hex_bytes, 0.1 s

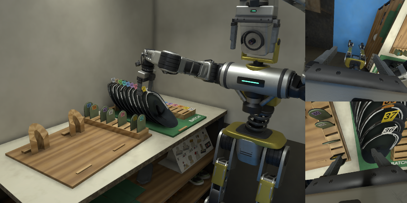R -42 410 1418, -14 99 10, 57 -1 82, 88. L 311 97 844, 0 100 0, -78 0 63, 110. Base. Camera 628, 0 31 95, 100 -1 0

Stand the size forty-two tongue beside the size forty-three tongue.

7667058468107E7801322800800800800800800000800800800
